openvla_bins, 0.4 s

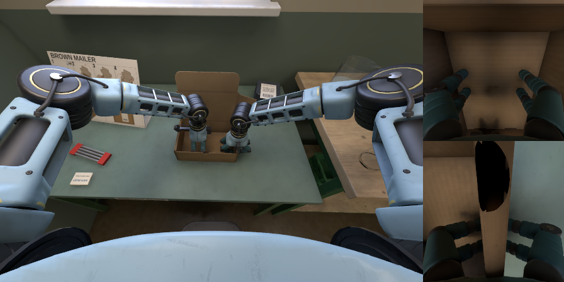R 98 42 667, 0 54 84, 100 4 -2, 6, tips 19 -10 107, 19 11 107, -19 12 107, -19 -10 107. L -50 16 666, 0 54 84, 5 -84 54, 84, tips 18 50 131, 19 -50 131, -19 -50 131, -19 50 131. Base. Head 0 57. Camera 584, 0 -54 -84

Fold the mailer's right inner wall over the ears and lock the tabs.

127 129 129 128 128 128 30 128 125 128 128 131 128 128 131 128 128 125 128 128 128 128 128 128 128 194 129 128 128 128 128 128 128 128 128 128 128 128 128 128 128 128 128
